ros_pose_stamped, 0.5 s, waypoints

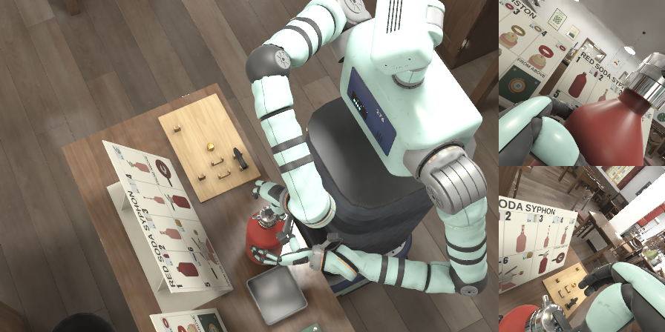R 379 77 332, 1 -1 -100, 28 -96 1, 61, tips 12 2 104, 18 77 105, 4 76 106. L 376 92 147, 26 -96 -9, -97 -26 0, 81, tips 13 15 101, 18 -90 104, 3 -89 105. Base. Camera 661 491 1677, -19 -35 -91, -90 44 2
right_pose: {position: {x: 0.3789, y: 0.0774, z: 0.3324}, orientation: {x: 0.990, y: 0.143, z: 0.002, w: 0.004}}
right_gripper: {position: 0.0614}
right_thumb: {thumb_x: 0.0123, thumb_y: 0.0025, thumb_z: 0.1044}
right_index: {index_x: 0.0180, index_y: 0.0769, index_z: 0.1053}
right_middle: {middle_x: 0.0036, middle_y: 0.0761, middle_z: 0.1057}
left_pose: {position: {x: 0.3763, y: 0.0925, z: 0.1471}, orientation: {x: 0.586, y: -0.448, z: 0.536, w: 0.410}}
left_gripper: {position: 0.0806}
left_thumb: {thumb_x: 0.0133, thumb_y: 0.0148, thumb_z: 0.1013}
left_index: {index_x: 0.0179, index_y: -0.0896, index_z: 0.1041}
left_middle: {middle_x: 0.0034, middle_y: -0.0891, middle_z: 0.1055}
base: {forward: 0.0000, left: 0.0000, turn_left: 0.000}

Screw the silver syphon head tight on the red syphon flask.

right_pose: {position: {x: 0.3779, y: 0.0787, z: 0.3330}, orientation: {x: 0.777, y: 0.630, z: 0.001, w: 0.004}}
right_gripper: {position: 0.0615}
right_index: {index_x: 0.0180, index_y: 0.0767, index_z: 0.1053}
right_middle: {middle_x: 0.0036, middle_y: 0.0763, middle_z: 0.1057}
left_pose: {position: {x: 0.3763, y: 0.0925, z: 0.1472}, orientation: {x: 0.587, y: -0.448, z: 0.536, w: 0.410}}
left_gripper: {position: 0.0768}
left_thumb: {thumb_x: 0.0128, thumb_y: 0.0100, thumb_z: 0.1024}
left_index: {index_x: 0.0169, index_y: -0.0830, index_z: 0.1065}
left_middle: {middle_x: 0.0031, middle_y: -0.0873, middle_z: 0.1057}
base: {forward: -0.0001, left: 0.0001, turn_left: 0.000}
